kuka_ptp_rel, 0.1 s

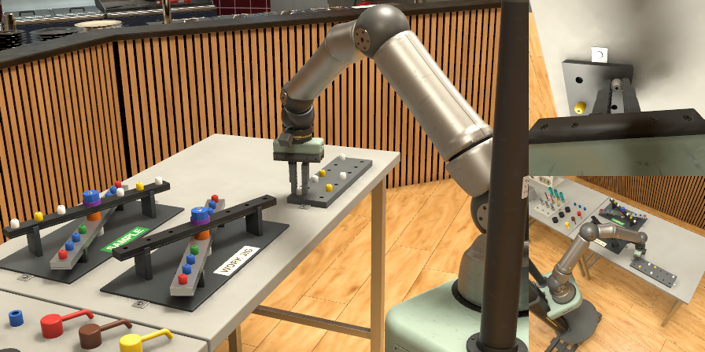R joints -9 39 -15 87 12 55 42, 621 -13 831, 0 0 -100, 79 61 0, 15. Torso joints 409. Base. Camera -646 965 1422, 78 -54 -33, -58 -81 -4

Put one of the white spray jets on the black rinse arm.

PTP_REL {A1 -0.43, A2 -0.88, A3 -0.16, A4 -0.36, A5 -0.27, A6 1.23, A7 0.51}
GRIP(0.0)
